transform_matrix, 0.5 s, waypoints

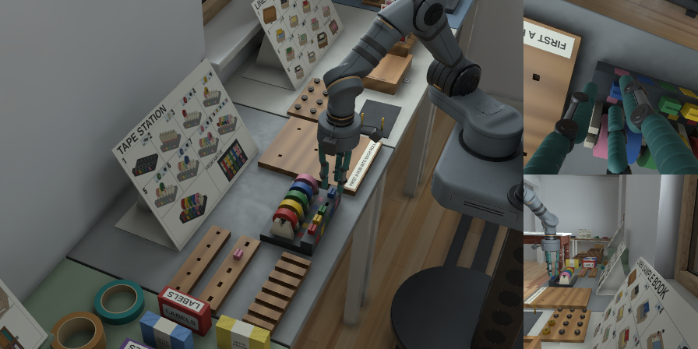R 380 220 80, 1 0 -100, -88 47 -1, 31. Base. Camera -14 1418 1232, 33 -67 -67, -90 -44 -1
matrix: -0.471 -0.882 0.005 0.380 -0.882 0.471 -0.001 0.220 -0.001 -0.005 -1.000 0.080; gripper: 0.031
base: 0.000 0.000 0.000

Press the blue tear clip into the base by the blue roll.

matrix: -0.471 -0.882 -0.004 0.380 -0.882 0.471 0.000 0.222 0.002 0.003 -1.000 0.063
